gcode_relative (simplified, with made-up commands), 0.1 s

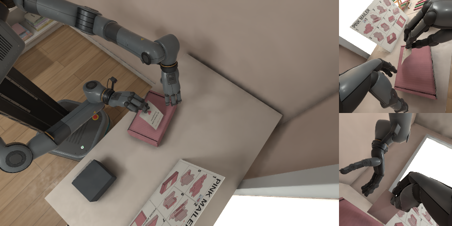R 639 25 168, 84 -12 -53, 53 -7 85, 0, tips 17 40 122, 24 52 124, 6 52 124, -14 42 56. L 702 131 142, -11 19 -98, -49 84 22, 83, tips 17 3 124, 28 -96 125, 6 -96 125, -17 -96 121. Base. Camera 805 -254 878, -9 37 -92, 97 25 1

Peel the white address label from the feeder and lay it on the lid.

T1 G91 G1 X2.4 Y0.6 Z-3.0 A-0.1 B0.0 C0.8 S0.0
T2 G91 G1 X0.0 Y0.0 Z0.0 A0.0 B0.0 C0.0 S82.7
